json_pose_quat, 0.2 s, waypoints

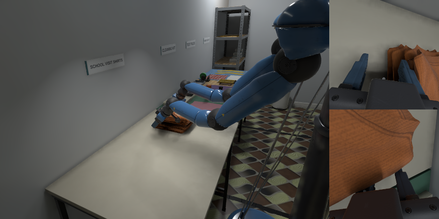R 714 -358 57, 43 -1 -90, 90 -1 43, 40. L 721 -110 69, 62 -26 -74, -11 -96 25, 60. Base. Camera 166 894 619, 41 -83 -37, -90 -43 -3
{"right": {"position": [0.714, -0.358, 0.057], "rotation": [0.159, 0.695, 0.684, 0.153], "gripper": 0.040}, "left": {"position": [0.721, -0.110, 0.069], "rotation": [0.137, 0.932, -0.010, 0.335], "gripper": 0.060}, "base": [0.000, 0.000, 0.000]}

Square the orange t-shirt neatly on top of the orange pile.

{"right": {"position": [0.714, -0.356, 0.056], "rotation": [0.157, 0.695, 0.684, 0.154]}, "left": {"position": [0.721, -0.112, 0.069], "rotation": [0.140, 0.932, -0.011, 0.334], "gripper": 0.062}}
